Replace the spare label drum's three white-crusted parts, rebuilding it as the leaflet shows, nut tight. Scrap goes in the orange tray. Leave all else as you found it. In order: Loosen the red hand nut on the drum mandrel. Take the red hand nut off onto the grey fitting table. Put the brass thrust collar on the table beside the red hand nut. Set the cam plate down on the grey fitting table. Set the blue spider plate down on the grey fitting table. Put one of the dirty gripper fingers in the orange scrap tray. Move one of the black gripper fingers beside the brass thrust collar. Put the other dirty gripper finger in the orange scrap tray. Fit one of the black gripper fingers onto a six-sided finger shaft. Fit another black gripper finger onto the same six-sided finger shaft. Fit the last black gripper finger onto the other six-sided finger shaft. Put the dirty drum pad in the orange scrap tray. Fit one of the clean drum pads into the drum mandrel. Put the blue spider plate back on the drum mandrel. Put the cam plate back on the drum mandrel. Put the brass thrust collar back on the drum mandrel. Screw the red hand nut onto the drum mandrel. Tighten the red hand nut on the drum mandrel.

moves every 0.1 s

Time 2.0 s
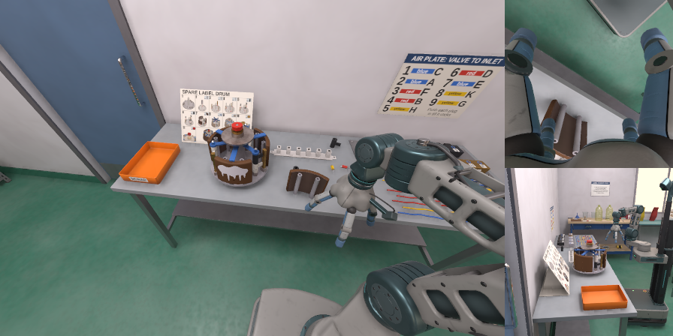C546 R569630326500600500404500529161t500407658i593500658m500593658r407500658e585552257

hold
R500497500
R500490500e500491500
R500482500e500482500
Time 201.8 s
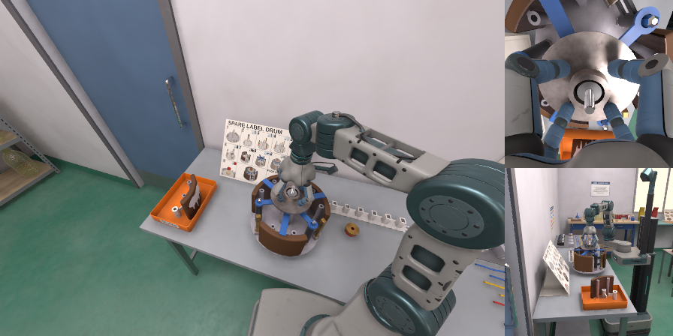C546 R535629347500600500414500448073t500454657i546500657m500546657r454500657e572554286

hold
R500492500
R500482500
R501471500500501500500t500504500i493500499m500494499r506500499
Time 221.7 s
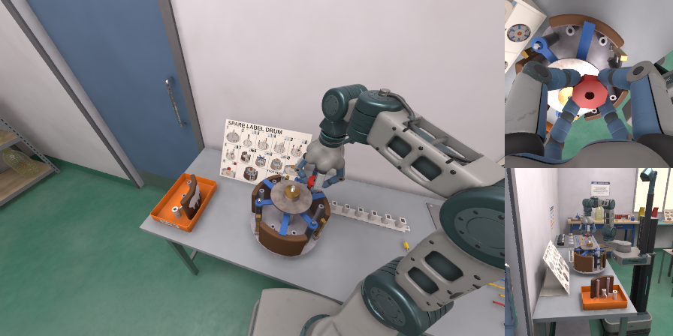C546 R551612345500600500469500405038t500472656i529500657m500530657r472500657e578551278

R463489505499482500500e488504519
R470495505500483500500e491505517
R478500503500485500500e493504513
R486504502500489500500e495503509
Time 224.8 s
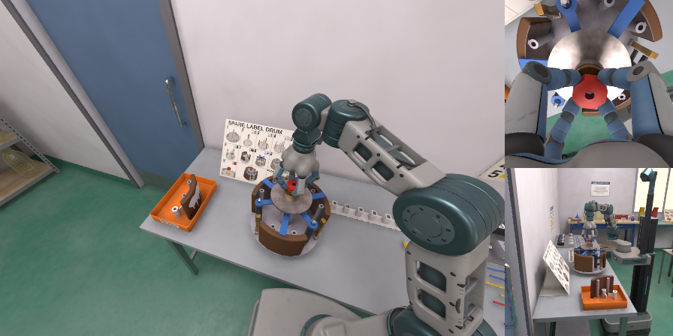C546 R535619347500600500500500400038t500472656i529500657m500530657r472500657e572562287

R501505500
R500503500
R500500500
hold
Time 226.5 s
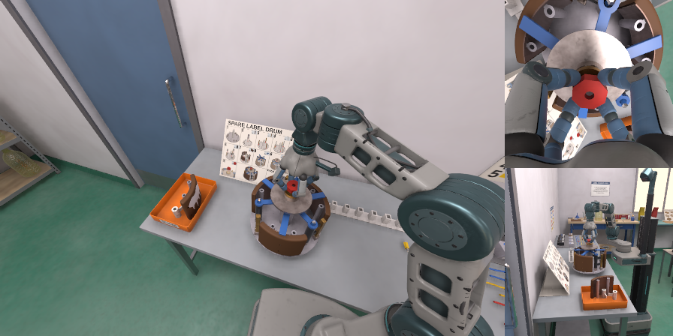C546 R535620347500600500400500494038t500472657i529500657m500529657r472500657e571559284

R499500500500552500500
R499500500500552500500
R499500500500552500500e500499501
R499500500500553500500
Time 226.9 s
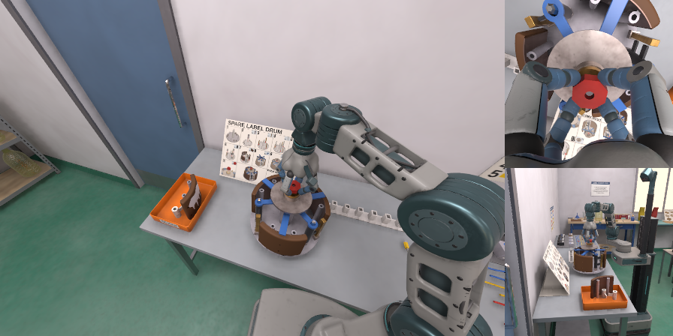C546 R535619347500600500432500573038t500472657i529500657m500529657r472500657e571559284

R499500500500553500500e500500500
R499500500500552501500
R499500501500552501500
R499500501500553500500e500500501
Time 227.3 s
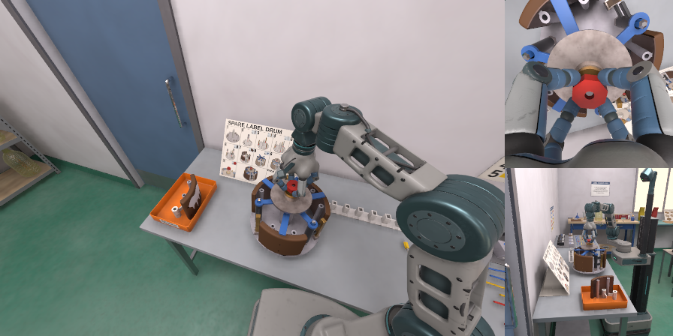C546 R535620347500600500504500600038t500472657i529500657m500529657r472500657e571560284

R499500501500553500500
R499500501500553501500e503500501
R500500501500553501500
R500500501500552500500
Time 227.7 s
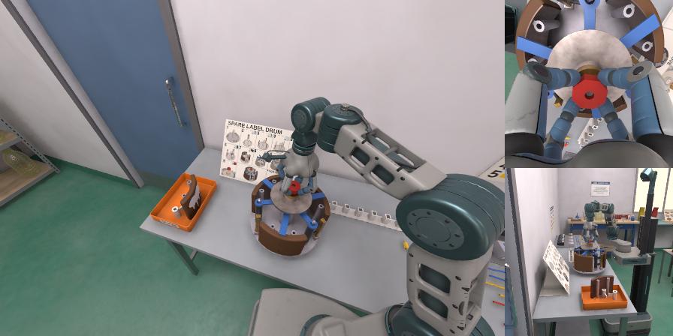C546 R535620347500600500574500567038t500472657i529500657m500529657r472500657e571560285

R500500501501553500500
R500500501501553500500
R500500501500553501500e501501502
R500500501500553501500
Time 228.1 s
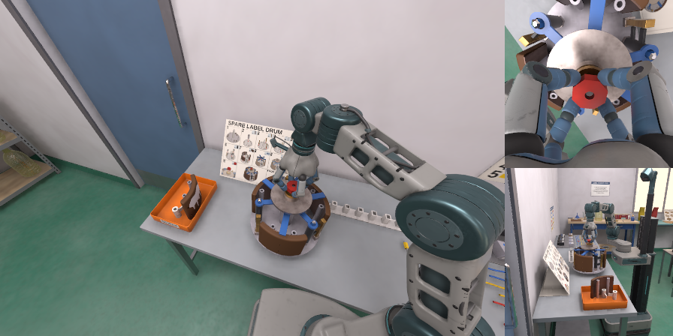C546 R535620347500600500600500495038t500472657i529500657m500529657r472500657e571560285

R500500500500549500500
R500500500500531500500
hold
hold
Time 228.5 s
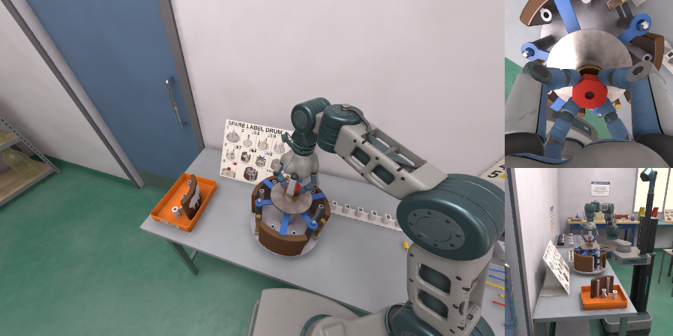C546 R535620347500600500591500459038t500472657i529500657m500529657r472500657e572560285

hold
Rt500509497i483500493m501483493r517500493
Rt500499500i501500500m500499500r501500500
Rt500498500i502500500m500502500r498500500
R500501500500496500500t500496500i504500500m500504500r496500500
R500501500500477500500t500492500i507500500m500508500r492500500
R500500500500458500500t500491500i508500500m500509500r491500500
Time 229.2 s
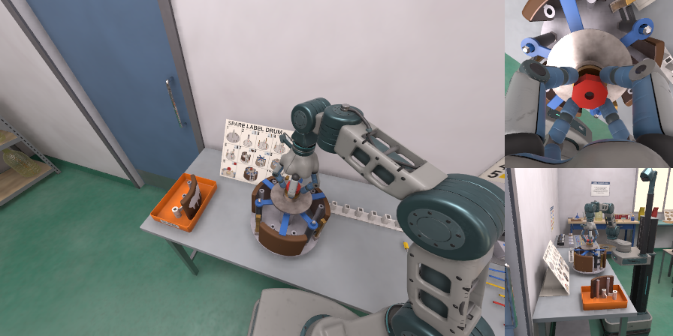C546 R535620347500600500594500465046t500468657i533500657m500533657r468500657e572560285

R500500500500449500500t500495500i505500500m500505500r494500500
R500500500500447500500m500501500
R501500500500447500500e502497499
R501500500501447500500
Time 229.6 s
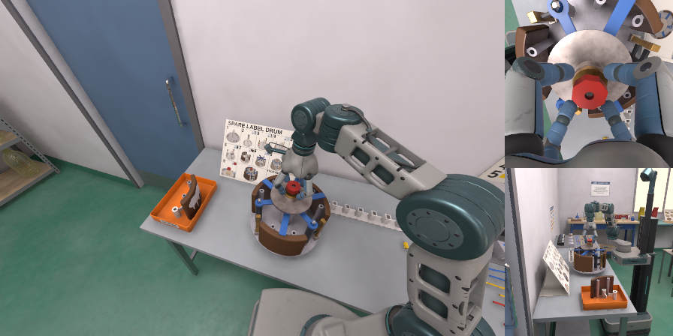C546 R535620347500600500588500548058t500462657i539500657m500539657r461500657e572559285

R500500501500447500500
R499499500500447500500
R500500500500447500500
R500500500500447500500
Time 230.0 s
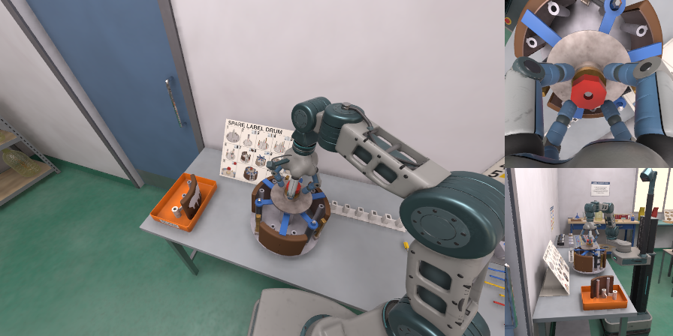C546 R535620347500600500527500596058t500462657i539500657m500538657r461500657e572558285

R500500500500448500500
R500500500500448500500
R500500500500447500500
R500500500500447500500
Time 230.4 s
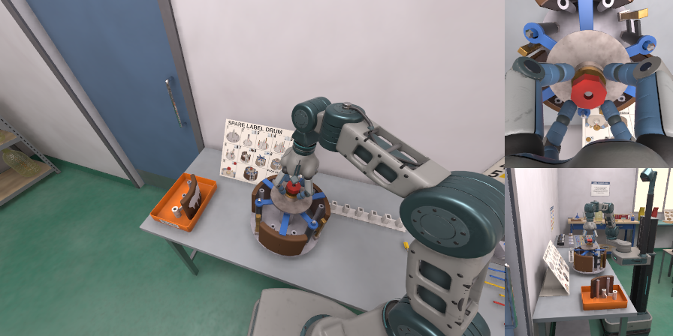C546 R535620347499600500450500587058t500462657i539500657m500538657r461500657e572559285

R500500500500447499500e498498499
R500500500500447499500
R500500500500447500500
R500499500500447500500
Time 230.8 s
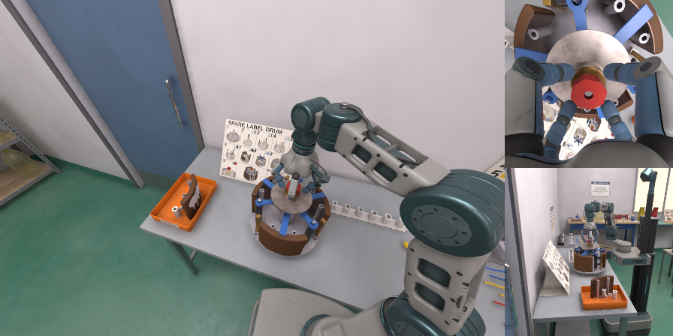C546 R535620347500600500406500534058t500462657i539500657m500538657r461500657e572558285

R500499500500447500500
R499500500500448500500
R500500500500448500500
R500500500501447500500
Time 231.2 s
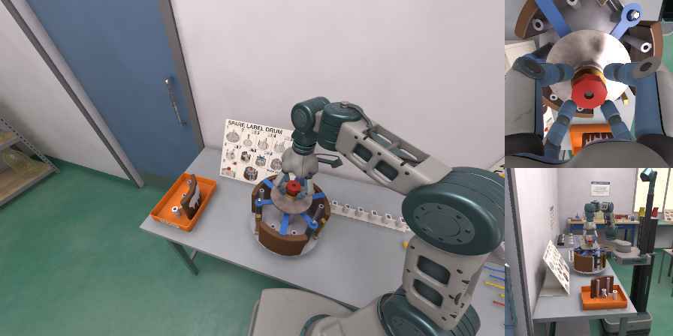C546 R535620347500600499414500449058t500462657i539500657m500538657r461500657e572557285

R500500500501447500500
R500500499500447500500e499502500
R500500500500447500500
R500500499500451500500t500505500i495500500m500495500r506500500
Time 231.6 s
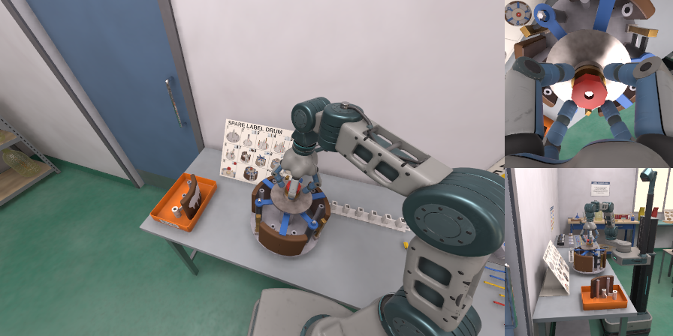C546 R535620347500600500477500403058t500462657i539500657m500538657r461500657e572557285

R500500500500469500500t500511500i489500500m500489500r512500500
R500500501500488500500t500511500i489500500m500489500r512500500
Rt500504500i495500500m500496500r504500500
R500500500500504500500t500505497i492500496m500491496r509500496
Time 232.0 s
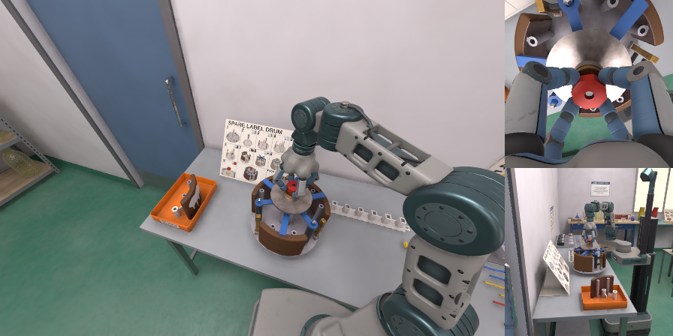C546 R535620347500600500505500400042t500470658i531500658m500531658r470500658e572557285

R500500500500524500500t500513493i479500490m500478489r522500489
R500500500500544500500t500520490i469500483m500468483r532500482
R500499500500554500500i470500484
R500499500500556500500e500502499
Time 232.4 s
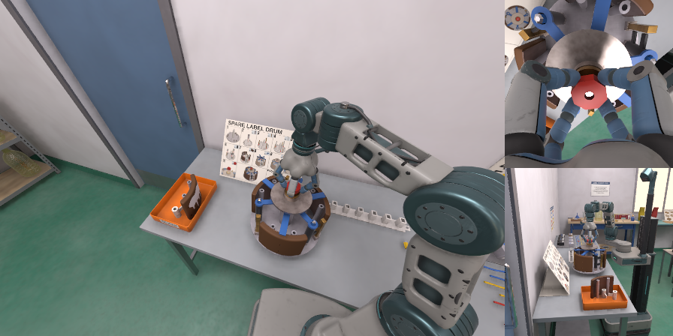C546 R535620347500600500452500412039t500471656i529500656m500529657r472500657e572556285

R500499500500556500500r530500484
R500499499500555500500
R500499500500555500500e499503499
R500499500500556500500
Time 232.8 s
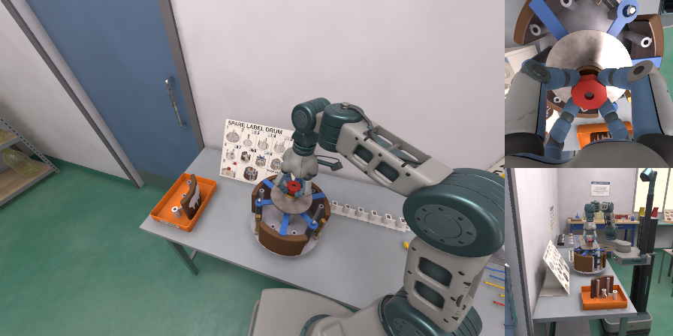C546 R535620347500600500403500476039t500471656i529500656m500529657r472500657e572557285

R500499499500556500500
R499499500500555500500
R499499500500555500500
R499499500500556500500
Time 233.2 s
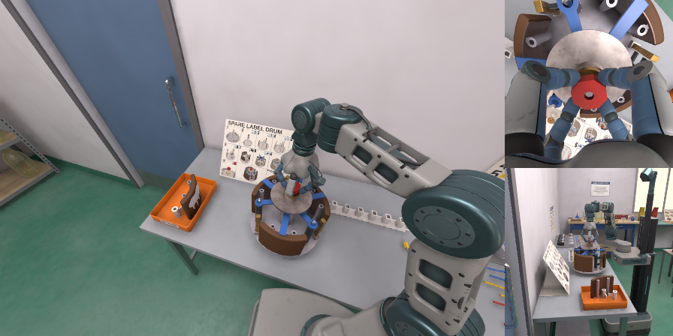C546 R535620347500600500412500547039t500471656i529500656m500529657r472500657e572558285

R499499500499556500500
R499499500500555500500e498504500
R499499500500555500500
R499499500500556500500
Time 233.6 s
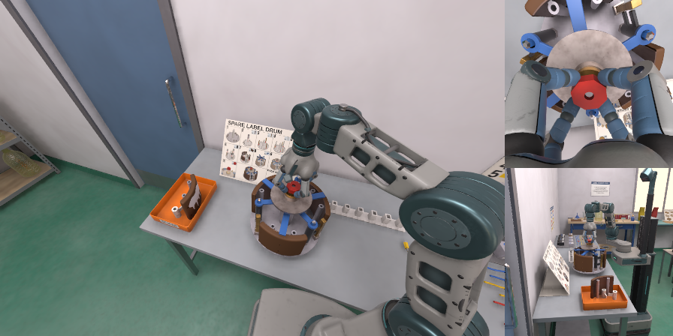C546 R535620347500600500485500599039t500471656i529500656m500529657r471500657e572559285

R499499500500556500500
R499499500500556500500
R500499500500555501500
R500499500500555500500
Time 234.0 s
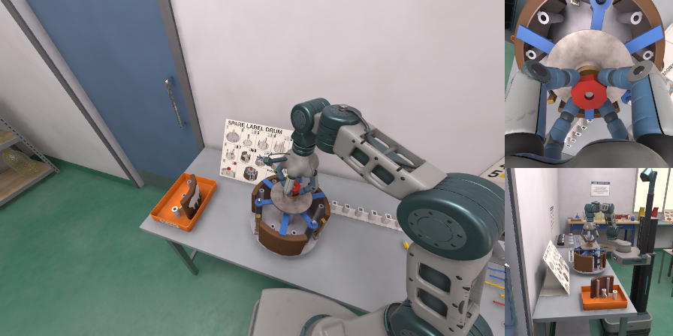C546 R535620347500600500563500577039t500471656i529500656m500529657r471500657e571559284

R500499500500556500500
R500499501500556500500
R500499500501556500500
R500499500501556500500e500499499
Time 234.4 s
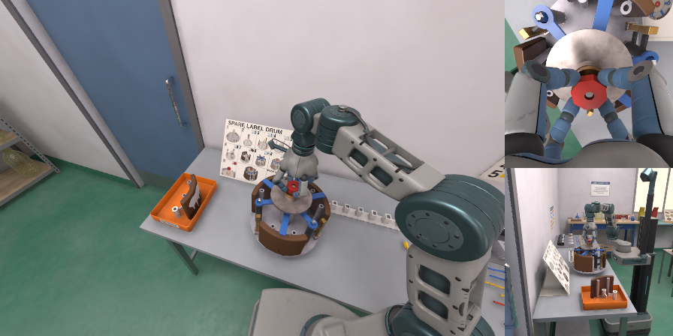C546 R535621347500600500599500515039t500471656i529500656m500529657r472500657e571560284

R500499500500555501500
R500499501500551501500e501501501
R500499500500533500500
R500499500500512500500
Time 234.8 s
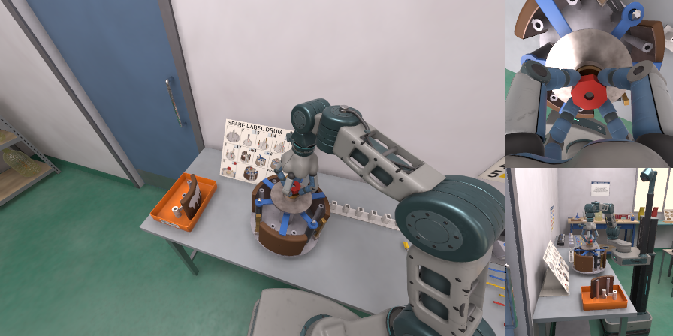C546 R535621347500600500580500440039t500471656i529500656m500529657r472500657e571560285

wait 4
R500498500
hold
hold
Rt500509497i485500494m500484493r516500493
Rt500499500i501500500m500499500r501500500
Rt500498500i502500500m500502500r498500500
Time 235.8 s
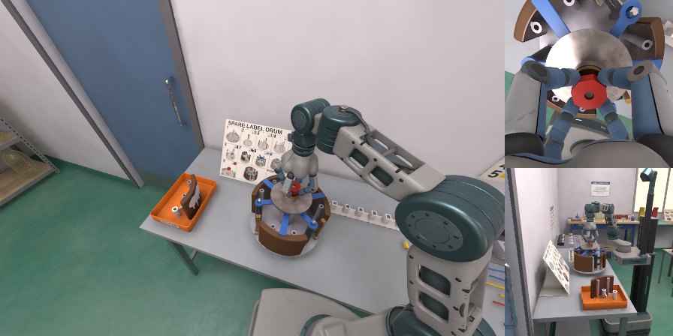C546 R535621347500600500579500439041t500471656i530500657m500530657r471500657e571560284

R500498500500496500500t500496500i504500500m500504500r496500500
R500499500500477500500t500494500i506500500m500506500r493500500
R500500500500456500500t500493501i506500500m500507500r492500500
R501500500500447500500m500505500r495500500
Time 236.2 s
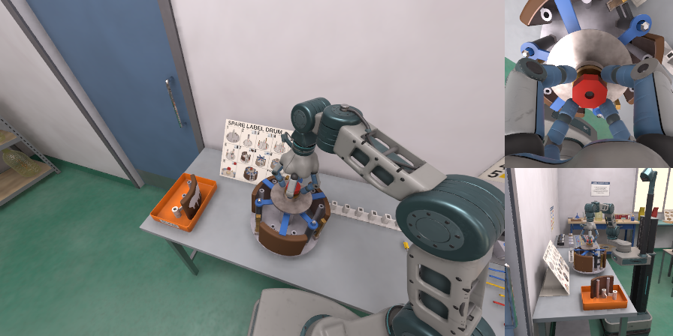C546 R535620347500600500595500469053t500464657i536500657m500536657r464500657e571560285

R501500500500445500500i502500501
R500501500500445500500r499500500
R500501500500445500500e501497501
R500500500500445500500
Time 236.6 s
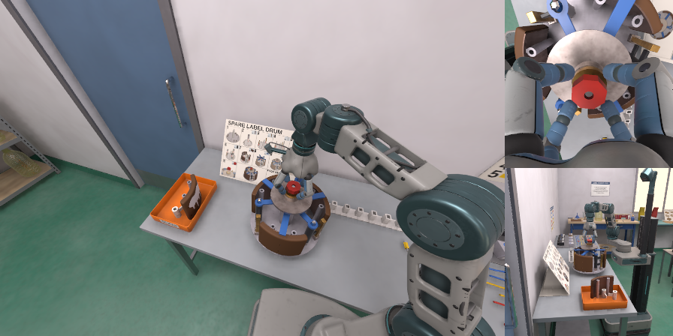C546 R535620347500600500587500548058t500462657i538500658m500538657r462500657e572559285

R500500500500445500500
R500499500500446500500
R500499500500446500500
R500500500500445500500e500497501
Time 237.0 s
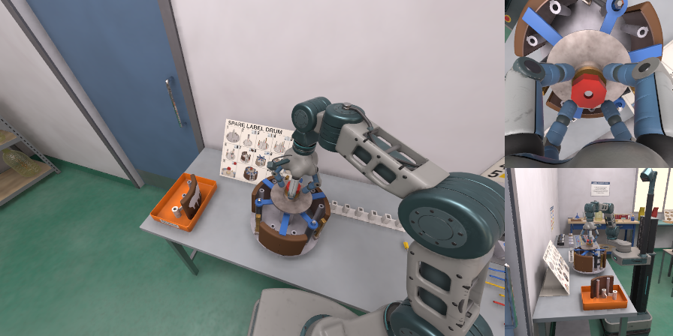C546 R535620347500600500524500597058t500462657i538500658m500538657r462500657e572559285

R500501500500445500500
R500500500500445500500
R500500500500445500500
R500499500500445500500
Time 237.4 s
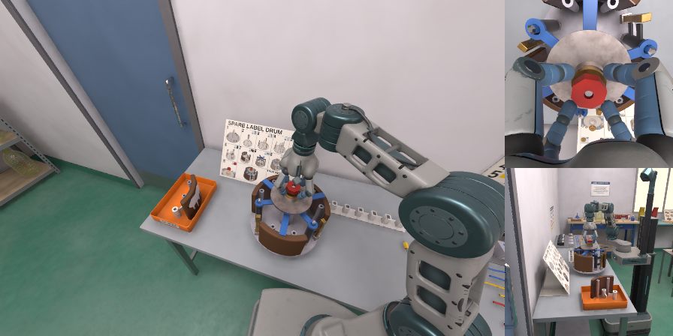C546 R535621347500600500445500583058t500462657i538500658m500538657r462500657e572559285

R500500500501446500500e500497499
R500500500501446500500
R500500500500445499500
R500499500500445499500
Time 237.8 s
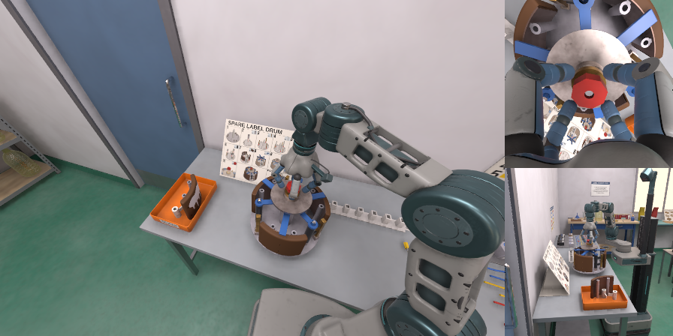C546 R535620347500600500401500516058t500462657i538500658m500538657r462500657e572558285

R499500500500445500500
R499500500500445500500
R500500500500445500500
R500500500500446500500
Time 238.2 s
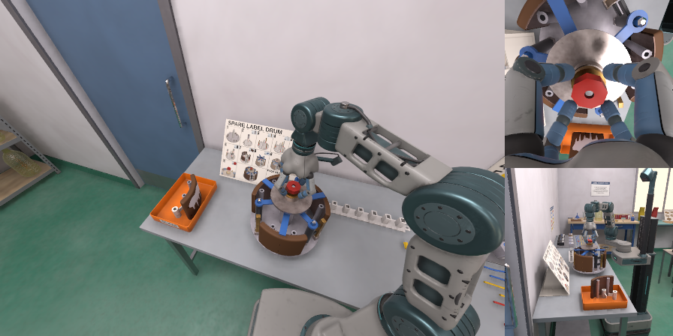C546 R535620347500600500421500438058t500462657i538500658m500538657r462500657e572557285

R500500500500446500500
R500500500500445500500
R500500499501449500500t500505500i493500499m500495500r505500500
R500499500501468500500t500511500i487500499m500489500r511500500e499502498
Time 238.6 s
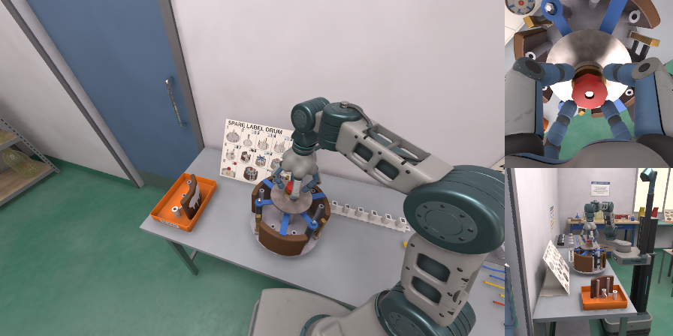C546 R535620347500600500489500401056t500463657i537500658m500538657r462500657e573556285

R500499500500488500500t500511500i488500500r512500500
R500500500500498500500t500504500i499500500m500496500r504500500
R500501500500504500500t500505497i489500495m500490496r510500496
R500501500500523500500t500513493i477500488m500478489r521500489
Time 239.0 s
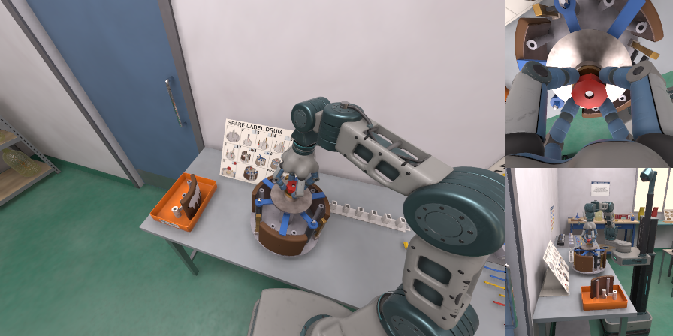C546 R535620347500600500498500400044t500469658i531500658m500532658r469500658e572557285

R500501500500544500500t500518490i469500483m500471484r528500484
R500500500500554500500t500518491i469500483m500471484r529500484
R500499500500556500500i470500484m500472485r528500485
R500499500500556500500e499503500
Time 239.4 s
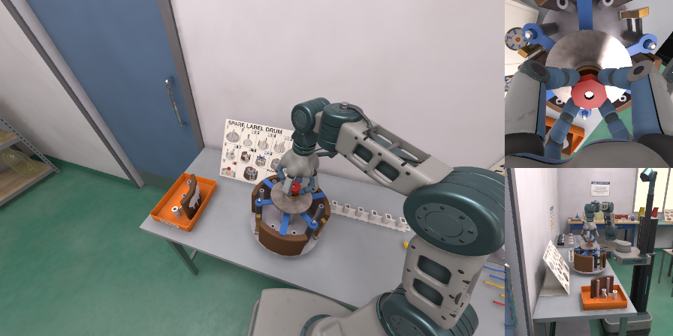C546 R535620347500600500432500427040t500471656i530500657m500530656r470500656e572556285

R499499500500555500500
R499499500500555500500
R499499500500556500500
R499499500500556500500
